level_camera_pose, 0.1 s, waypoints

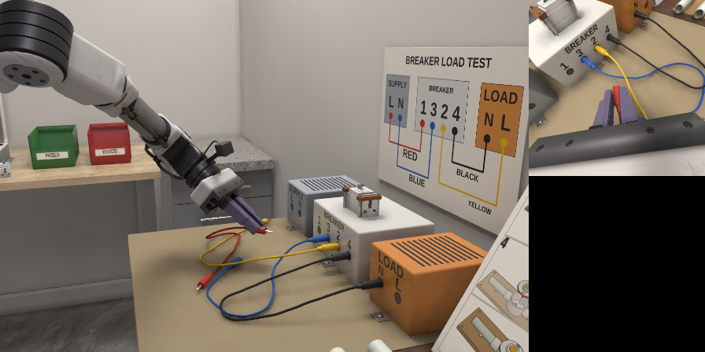R -20 322 865, 72 63 -29, -37 -1 -93, 11. Camera 401, 0 25 97, 100 1 0
R495580466572563471463499407011

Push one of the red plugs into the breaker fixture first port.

R499582469575563483479500402000
